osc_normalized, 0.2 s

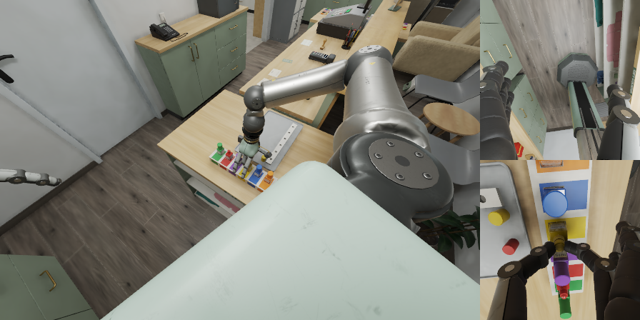R 394 -316 963, -2 6 -100, -30 95 6, 8, tips 0 -14 144, 23 79 145, 0 11 146, -23 78 145. L 491 268 1254, 0 0 -100, 0 -100 0, 126, tips 0 76 145, 23 -74 147, 0 -74 147, -23 -74 147. Base. Head -38 57. Camera 110 -44 1579, 43 -34 -84, -62 -79 0

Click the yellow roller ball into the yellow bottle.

[-0.001, -0.004, -0.046, 0.000, 0.000, 0.000, 1.00, 0.000, 0.000, 0.000, 0.000, 0.000, 0.000, 0.000, 0.000, 0.000, 0.000, 0.000, 0.000, -0.002, 0.001, 0.001, 0.000, 0.000, 0.000, -1.00, 0.000, 0.000, 0.000, 0.000, 0.000, 0.000, 0.000, 0.000, 0.000, 0.000, 0.000, 0.000, 0.000, 0.000, 0.000, 0.000, 0.000]
